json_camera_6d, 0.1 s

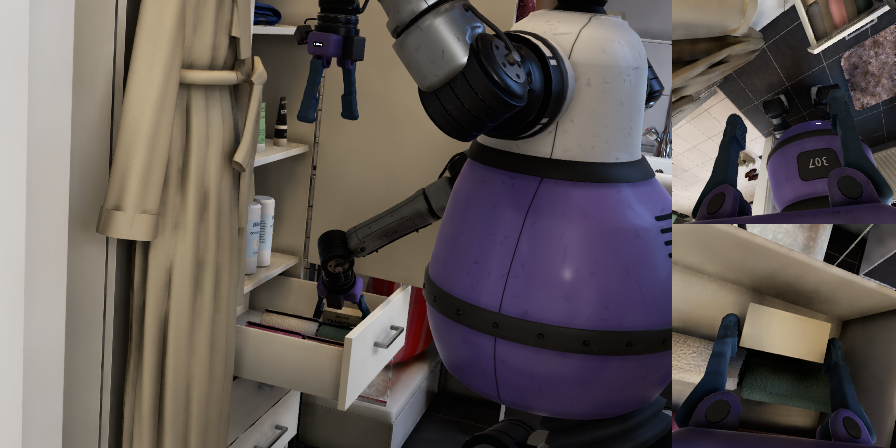R 16 200 1920, 8 69 72, 95 16 -25, 100. L -11 -172 1397, -10 97 23, 58 -13 80, 100. Camera 1031, 10 -97 -23
{"right": {"position": [0.016, 0.200, 1.920], "rotation": [0.289, -0.708, 0.645, 0.954, 0.157, -0.255], "gripper": 0.100}, "left": {"position": [-0.011, -0.172, 1.397], "rotation": [-0.808, -0.210, 0.551, 0.581, -0.132, 0.803], "gripper": 0.100}}

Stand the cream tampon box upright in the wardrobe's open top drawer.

{"right": {"position": [0.012, 0.176, 1.907], "rotation": [0.288, -0.708, 0.645, 0.954, 0.157, -0.254], "gripper": 0.100}, "left": {"position": [-0.011, -0.172, 1.397], "rotation": [-0.808, -0.210, 0.550, 0.581, -0.132, 0.803], "gripper": 0.100}}
